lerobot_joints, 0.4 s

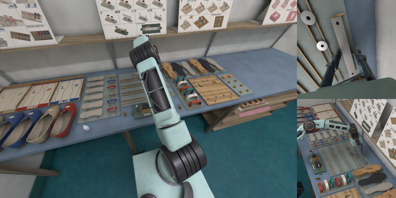R joints -11 57 -30 54 25 60 -104, 752 -49 30, 24 -7 -97, 97 0 24, 49. Torso joints 206. Base. Camera -6 116 552, 62 -16 -77, -25 -97 0
{"j1.pos": -10.7, "j2.pos": 57.0, "j3.pos": -30.1, "j4.pos": 54.4, "j5.pos": 25.3, "j6.pos": 59.5, "j7.pos": -103.8, "grip.pos": 36, "t1.pos": 206.4, "forward.pos": 0.0, "left.pos": 0.0, "turn_left.pos": 0.0}

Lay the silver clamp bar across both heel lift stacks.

{"j1.pos": -10.8, "j2.pos": 57.0, "j3.pos": -30.1, "j4.pos": 54.3, "j5.pos": 25.3, "j6.pos": 59.6, "j7.pos": -103.6, "grip.pos": 16, "t1.pos": 206.4, "forward.pos": 0.0, "left.pos": 0.0, "turn_left.pos": 0.0}
